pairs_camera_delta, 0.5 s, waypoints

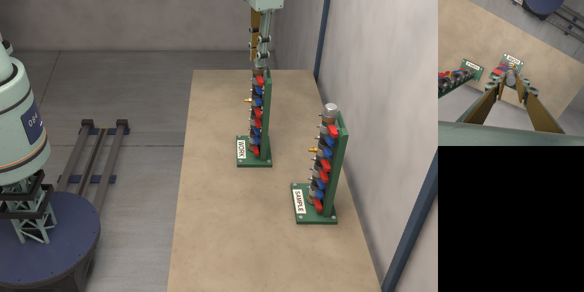R 118 -267 1286, 0 78 63, -30 -60 74, 31. Base. Camera 977, -1 -78 -63

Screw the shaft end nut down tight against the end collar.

position x=+0 y=-1 z=+1 rotation rx=+0.1 ry=+19.6 rz=+15.9 grip=-10 | base forward=+0 left=+0 turn_left=+0.0
